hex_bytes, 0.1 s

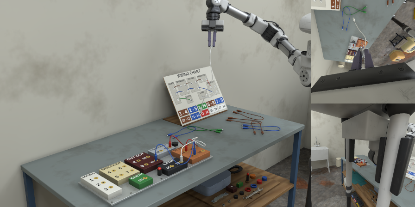R 280 295 1943, -8 93 -36, 98 1 -19, 10. Base. Camera 772, -1 30 95, 100 2 0

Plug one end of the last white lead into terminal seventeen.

800800800800800800FF0800800800
